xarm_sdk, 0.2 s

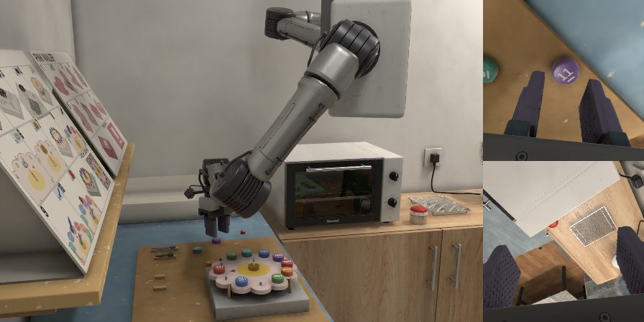R 48 -622 488, 0 0 -100, 0 -100 0, 94. L 399 77 54, 0 0 -100, -49 -87 0, 36. Base. Camera -22 1325 542, 26 -94 -21, -96 -27 -1
right.set_servo_cartesian([48.0, -622.4, 488.0, 180.0, 0.0, 0.0])
right.set_gripper_position(850)
left.set_servo_cartesian([399.1, 76.7, 53.7, -179.8, 0.1, -29.5])
left.set_gripper_position(329)
base.move(0.0, 0.0, 0.0)

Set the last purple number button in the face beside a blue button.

right.set_servo_cartesian([47.9, -622.4, 488.0, 180.0, 0.0, 0.0])
left.set_servo_cartesian([403.9, 73.6, 33.7, -179.8, 0.1, -29.5])
left.set_gripper_position(148)
